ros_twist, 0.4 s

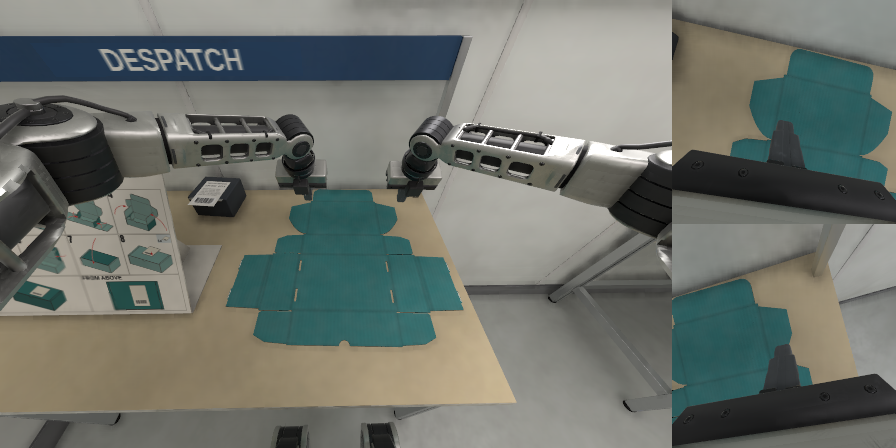R 585 -189 933, 36 -2 -93, -6 -100 0, 0. L 598 61 933, 36 -3 -93, -5 -100 1, 0. Base. Head -1 46. Camera 120 -2 1311, 70 -2 -72, -3 -100 0

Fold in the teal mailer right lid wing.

right_twist: {linear: {x: 0.059, y: -0.063, z: -0.148}, angular: {x: 0.00, y: 0.00, z: 0.02}}
right_gripper: {position: 0.000}
left_twist: {linear: {x: 0.069, y: -0.099, z: -0.168}, angular: {x: -0.27, y: 0.02, z: -0.07}}
left_gripper: {position: 0.000}
cmd_vel: {linear: {x: 0.000, y: 0.000}, angular: {z: 0.000}}
head: {pan: 0.00, tilt: 0.00}
